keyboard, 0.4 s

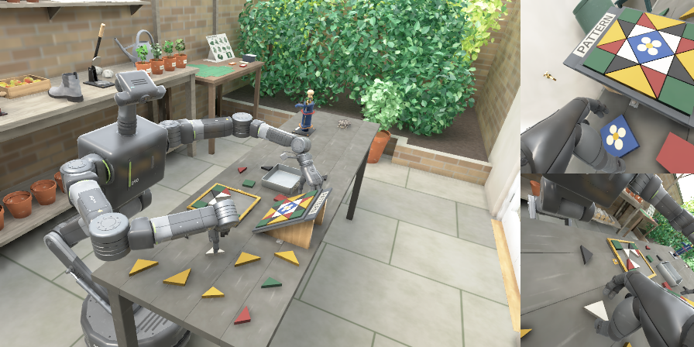R -97 784 908, 0 100 0, -23 0 97, 44, tips 15 17 124, 23 77 125, 6 76 125, -10 40 66, -21 39 59. L 259 784 1241, 0 100 0, -52 0 85, 86, tips 15 3 124, 24 -97 125, 6 -97 125, -10 -41 66, -21 -39 59. Base. Camera 823, 4 48 87, 100 -7 0

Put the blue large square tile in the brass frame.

L> f19 x10 thumb 0 -5 0 index 0 5 0 middle 0 5 0
